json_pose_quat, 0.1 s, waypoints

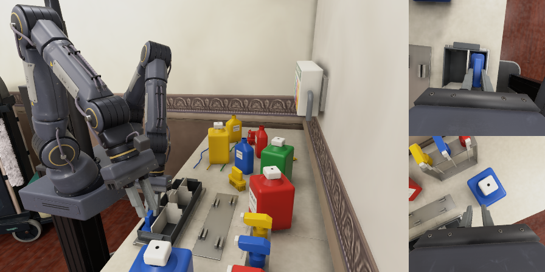R 438 -342 252, 35 -13 -93, -35 -94 0, 20. L 329 -151 82, 0 -34 -94, -100 -1 1, 17. Base. Camera 707 -747 593, -28 89 -35, 96 28 -4
{"right": {"position": [0.438, -0.342, 0.252], "rotation": [0.034, 0.966, -0.174, 0.188], "gripper": 0.020}, "left": {"position": [0.329, -0.151, 0.082], "rotation": [0.125, 0.701, -0.692, 0.120], "gripper": 0.017}, "base": [0.000, 0.000, 0.000]}

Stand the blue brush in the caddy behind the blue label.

{"right": {"rotation": [0.033, 0.967, -0.168, 0.187]}, "left": {"position": [0.329, -0.151, 0.081], "rotation": [0.125, 0.698, -0.695, 0.119], "gripper": 0.022}, "base": [0.000, 0.000, 0.001]}
